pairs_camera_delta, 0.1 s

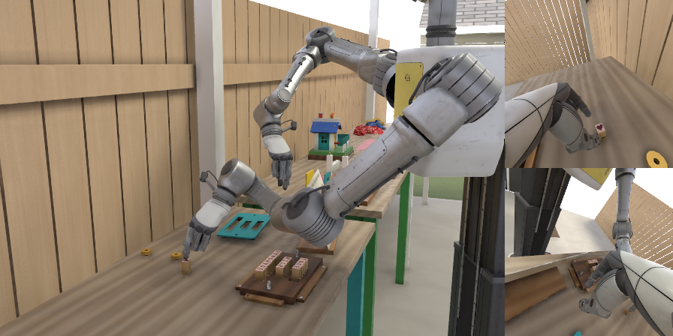R 92 46 1461, 1 98 21, 25 20 -95, 13, tips 15 30 134, 17 72 136, 7 47 80, -11 44 71. L -160 217 1271, -34 89 31, 31 -20 93, 24, tips 14 -23 135, 17 -79 136, 7 -47 80, -11 -44 71. Base. Camera 543, -1 -98 -21

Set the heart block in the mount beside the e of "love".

R: position x=+0 y=+0 z=+0 grip=+1 thumb thumb_x=+0 thumb_y=+0 thumb_z=+0 index index_x=+0 index_y=+0 index_z=+0 middle middle_x=+0 middle_y=+0 middle_z=+0 ring ring_x=+0 ring_y=+0 ring_z=-1 | L: position x=-2 y=+4 z=+1 grip=-4 thumb thumb_x=+1 thumb_y=-4 thumb_z=+0 index index_x=+0 index_y=+4 index_z=+0 middle middle_x=+0 middle_y=+0 middle_z=+0 ring ring_x=+0 ring_y=+0 ring_z=-1 | base forward=+0 left=+0 turn_left=+0.0
